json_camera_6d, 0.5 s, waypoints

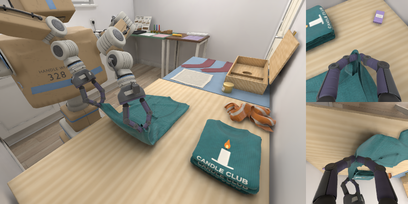R -224 6 596, 43 85 32, 48 -51 71, 0, tips 0 -11 144, 0 6 142. L -34 87 472, 32 95 2, -86 30 -40, 0, tips 0 11 144, 0 -5 142. Base. Camera 468, -1 -82 -57
{"right": {"position": [-0.224, 0.006, 0.596], "rotation": [-0.764, 0.153, 0.627, 0.483, -0.509, 0.712], "gripper": 0.000, "thumb": [0.000, -0.011, 0.144], "index": [0.000, 0.006, 0.142]}, "left": {"position": [-0.034, 0.087, 0.472], "rotation": [0.386, -0.117, -0.915, -0.864, 0.302, -0.403], "gripper": 0.000, "thumb": [0.000, 0.011, 0.144], "index": [0.000, -0.005, 0.142]}, "base": [0.000, 0.000, 0.000]}

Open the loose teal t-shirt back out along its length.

{"right": {"position": [-0.222, 0.005, 0.598], "rotation": [-0.771, 0.149, 0.619, 0.478, -0.508, 0.717], "gripper": 0.000, "thumb": [0.000, 0.011, 0.132], "index": [0.000, -0.022, 0.125]}, "left": {"position": [-0.033, 0.085, 0.474], "rotation": [0.392, -0.117, -0.913, -0.865, 0.292, -0.409], "gripper": 0.000, "thumb": [0.000, -0.011, 0.132], "index": [0.000, 0.022, 0.125]}, "base": [0.000, 0.000, 0.000]}
